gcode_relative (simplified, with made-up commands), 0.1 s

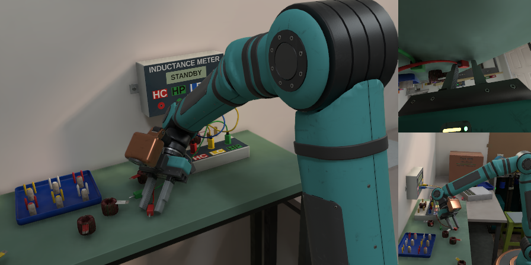R 602 4 17, -33 69 -65, -90 -43 0, 31. Camera -63 362 488, 74 -56 -37, -62 -78 -6

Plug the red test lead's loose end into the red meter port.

G91 G1 X0.0 Y0.0 Z0.0 A0.0 B0.0 C0.0 S0.3
